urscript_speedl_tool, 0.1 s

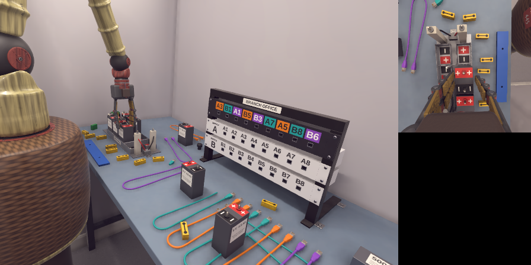R -318 336 1002, 9 99 -9, -78 1 -63, 56. Base. Camera 440, 3 33 94, 100 -9 0

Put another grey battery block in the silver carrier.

speedl(in_tool([0.050, -0.001, -0.136, 0.01, 0.02, -0.09]), a=5)
rq_move(130)
set_base([0.000, 0.000, 0.00])
